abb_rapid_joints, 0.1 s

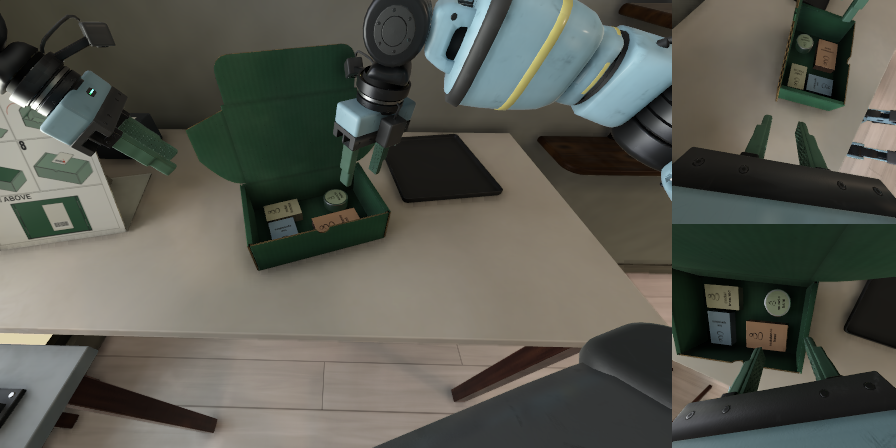R joints 136 38 -88 94 98 -90 37, 571 -173 123, 7 11 -99, 35 -93 -8, 56. L joints 135 33 -87 71 120 -78 -49, 641 127 164, 2 -55 -84, -100 -5 1, 34. Torso joints 257. Base. Head -17 48. Camera 234 -23 395, 64 -20 -74, -29 -96 0
T_ROB_R: MoveAbsJ [136.0,38.0,-87.7,94.1,98.4,-90.4,36.7], vmax, fine, tool0;
T_ROB_R: g_MoveTo 55.6;
T_ROB_L: MoveAbsJ [135.4,32.6,-87.2,70.5,119.7,-78.0,-48.6], vmax, fine, tool0;
T_ROB_L: g_MoveTo 33.7;
Set_torso [257.1];
Set_base [0.0,0.0,0.0];
Set_head [-17.1,48.1];

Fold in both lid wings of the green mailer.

T_ROB_R: MoveAbsJ [134.8,44.3,-84.7,92.9,100.0,-87.9,14.5], vmax, fine, tool0;
T_ROB_R: g_MoveTo 31.8;
T_ROB_L: MoveAbsJ [135.7,30.7,-87.1,67.9,119.8,-78.5,-49.2], vmax, fine, tool0;
Set_torso [254.9];
Set_base [0.1,-0.2,0.0];
Set_head [-17.1,47.9];
